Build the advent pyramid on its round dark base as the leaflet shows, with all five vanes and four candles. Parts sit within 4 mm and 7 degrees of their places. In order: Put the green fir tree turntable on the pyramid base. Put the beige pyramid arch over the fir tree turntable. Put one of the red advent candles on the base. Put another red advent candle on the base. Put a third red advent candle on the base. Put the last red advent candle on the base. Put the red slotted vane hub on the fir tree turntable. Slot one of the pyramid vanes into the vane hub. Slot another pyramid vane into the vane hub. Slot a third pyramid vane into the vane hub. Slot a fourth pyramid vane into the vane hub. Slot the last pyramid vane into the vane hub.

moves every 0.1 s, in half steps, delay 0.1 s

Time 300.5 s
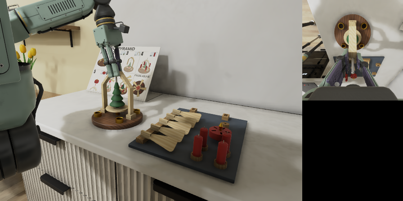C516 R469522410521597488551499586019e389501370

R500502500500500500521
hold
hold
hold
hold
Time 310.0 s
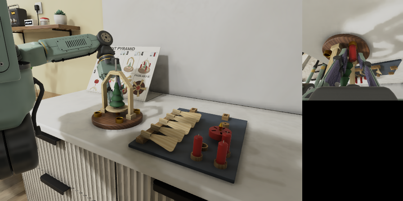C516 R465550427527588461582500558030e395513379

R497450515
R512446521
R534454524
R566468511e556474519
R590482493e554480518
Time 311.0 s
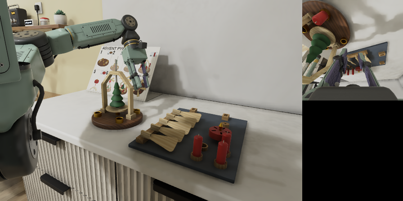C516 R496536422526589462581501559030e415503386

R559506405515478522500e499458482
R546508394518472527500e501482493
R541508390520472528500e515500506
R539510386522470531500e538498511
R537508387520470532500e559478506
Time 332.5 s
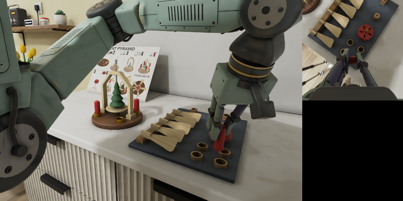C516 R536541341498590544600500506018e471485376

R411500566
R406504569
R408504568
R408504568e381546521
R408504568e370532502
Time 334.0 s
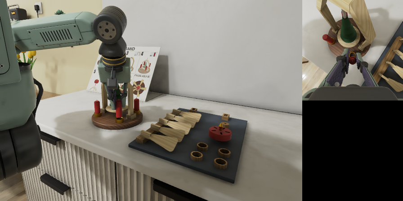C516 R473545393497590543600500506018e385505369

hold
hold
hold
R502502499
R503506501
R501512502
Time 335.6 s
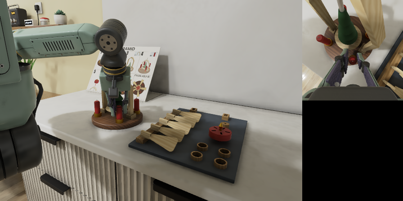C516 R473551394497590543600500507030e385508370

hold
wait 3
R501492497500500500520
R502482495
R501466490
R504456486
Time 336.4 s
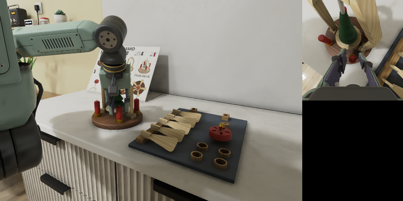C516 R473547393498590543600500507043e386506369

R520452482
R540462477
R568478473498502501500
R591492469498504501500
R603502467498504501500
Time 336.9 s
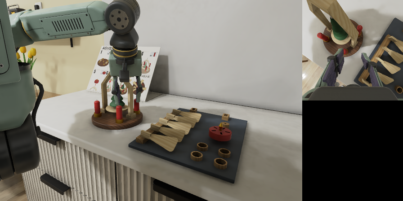C516 R487539386498590543600500505050e400495375

R607506465497504499500
R609508466499504498500e620490542
R612508466499504498500e629510544
R612508466497506499500e625506530
R610508467497506499500
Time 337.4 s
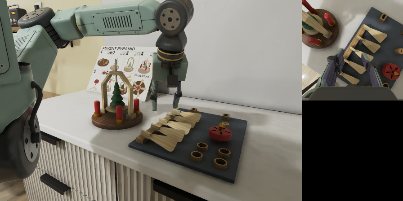C516 R516541377499591541600501502050e433491384

R608506467499504498500
R608508467499504498500
R604508469498506497500
R588506473
R563502481499502498500
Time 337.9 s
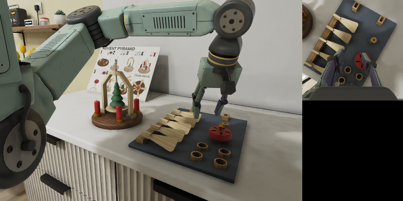C516 R541542369500592539600500498050e457489383

R540502489499502498500
R519502496
hold
hold
hold
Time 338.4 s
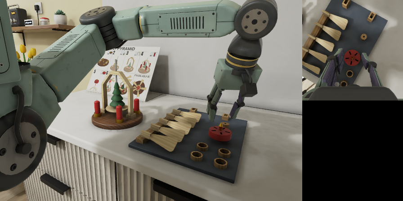C516 R549543367501592539600500498050e466490381

hold
R500508500500500500530
R500518500
R500528500500502500500
R499534498
R497538499
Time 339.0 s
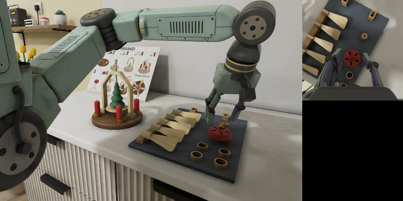C516 R549547367501592539600500497065e466492382

R500540500
R500538500498500501500
R499534498
R500520500
R500506500
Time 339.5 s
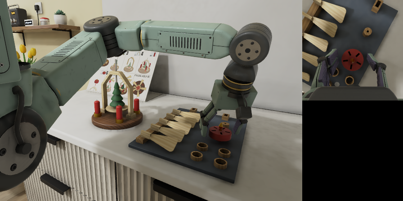C516 R549557367501592538600500497080e467496384

hold
hold
R500500500500500500460
R500500500500500500460
R500500500500500500460
R500500500500500500460
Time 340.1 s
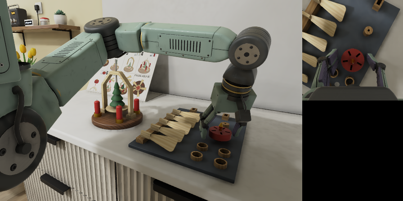C516 R549557367501592538600500497073e467496384

R500500500500500500460
R500500500500500500460
R500500500500500500490
R500500500500500500490
R500498500500500500490
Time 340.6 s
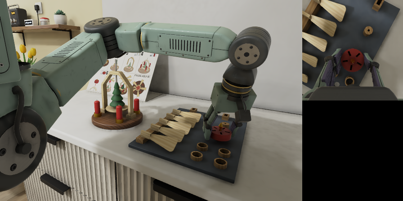C516 R549557367501592538600500497058e467496384

R500490500
R500478500
R500458500
R498440501
R490428506
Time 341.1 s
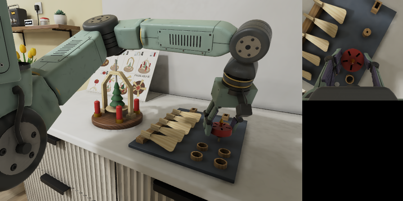C516 R549551367501592538600500497058e466492382

R476428514
R450432529e444480502
R427438541e422488508
R413444549
R404446554
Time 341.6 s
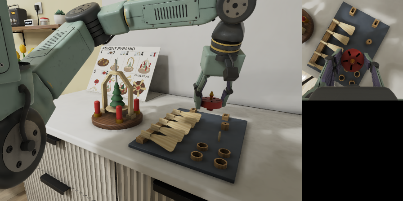C516 R536533374502592538600500496058e449487383

R403448552
R404448554
R403446555
R401446556
R403446555
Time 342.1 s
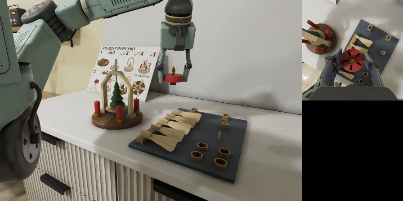C516 R511518388502592538600499496058e423488381

R401446556
R400448554e425506473
R406452553e426490459
R413464549e434494461
R420476545e445506472
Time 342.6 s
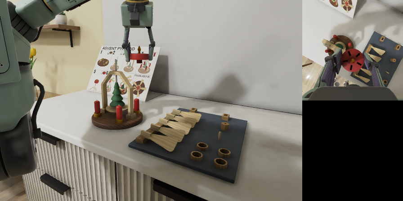C516 R485504402502592538600500497058e402489373

R430492539e449500467
R441498534e455496466
R457500522e471500477
R476502514
R491502508
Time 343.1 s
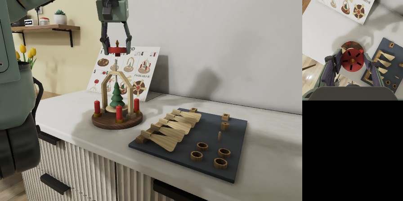C516 R470503411501592538600500497058e392490367

R497500502
hold
hold
R500502500
R500506500
R500514500
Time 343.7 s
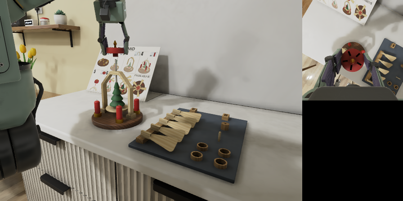C516 R469503411501592539600500497058e392491366

R500522500
R500526500
R500526500
R500526500
R500522500
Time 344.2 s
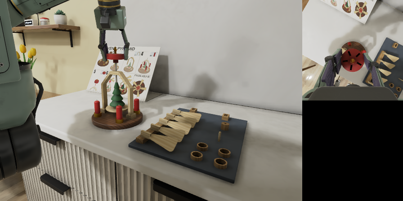C516 R469509411501592539600500497058e390494367

R499514498
hold
R500502500
hold
R501502502498500501517
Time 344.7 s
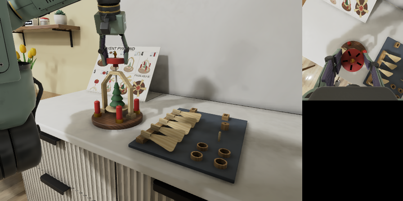C516 R469511411501592539600500497058e389495367

hold
R500502500
hold
hold
hold
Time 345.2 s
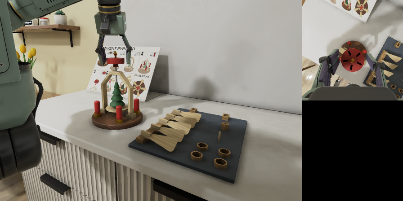C516 R469512411501593538600500497075e390495367

R500496500
R500478491
R499460482
R499450478
R501452481
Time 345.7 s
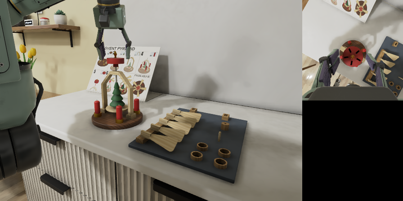C516 R468505408501593538600500497075e391491366

R500470488
R500490496
hold
hold
B499500500
B491501497
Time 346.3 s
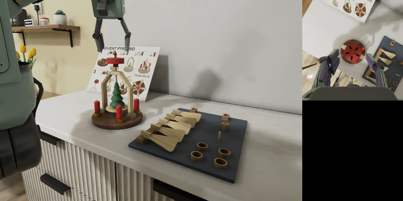C516 R468501407501593538600500497075e392489365

B477502492
B461503487
B450504483
B443505481
B443505481
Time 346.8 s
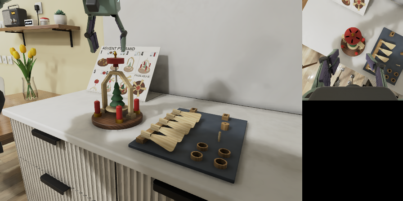C516 R467501389502593538600501493075e389489353

B449504483
B459503485
B473502490
R502504503500500500500
hold
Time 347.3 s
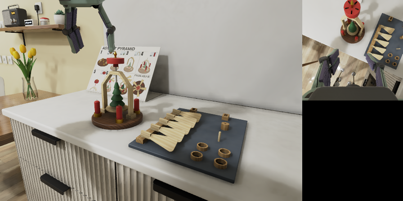C516 R464500366504592538599500487075e383489332

hold
R501500502
hold
hold
hold
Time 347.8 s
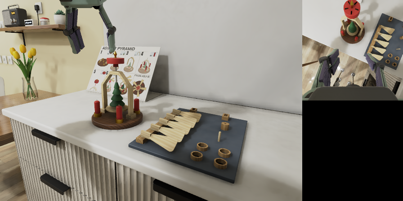C516 R464501367504592538599500488075e384489333

hold
hold
R509506506497496500460
R520516515493490497460
R539530529489478495460
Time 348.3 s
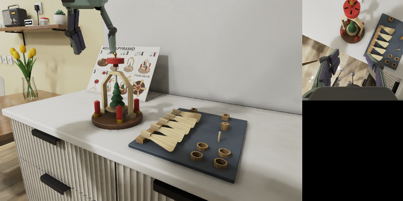C516 R466502369504593536600499491068e386489334

R555544540485470493462
R568554548482464491500
R574558553480460489500
R577560554479458488500
R578562556479456488500
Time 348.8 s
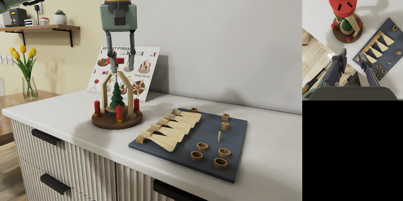C516 R482514380501598522598494521030e399489341

R578562556480456489500
R579562557480458489500
R580562556479458488500
R579562557479458488500
R579562557479456488500
